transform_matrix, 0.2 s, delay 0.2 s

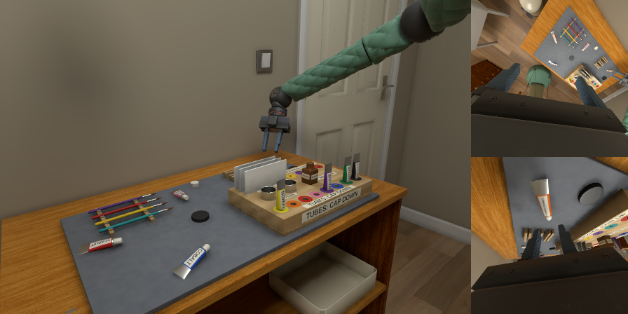R 703 -701 87, -2 59 -81, -100 -4 0, 35. L 841 -36 624, 0 0 -100, 0 -100 0, 110. Camera 327 302 403, 44 -84 -31, -89 -45 -3
right matrix: 0.032 -0.999 -0.020 0.703 -0.809 -0.038 0.586 -0.701 -0.586 -0.003 -0.810 0.087; gripper: 0.035
left matrix: 1.000 0.000 -0.003 0.841 0.000 -1.000 0.002 -0.036 -0.003 -0.002 -1.000 0.624; gripper: 0.110

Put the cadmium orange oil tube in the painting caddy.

right matrix: 0.024 -1.000 -0.014 0.702 -0.812 -0.028 0.582 -0.702 -0.583 -0.002 -0.813 0.080
left matrix: 1.000 0.000 -0.002 0.840 0.000 -1.000 0.002 -0.036 -0.002 -0.002 -1.000 0.625
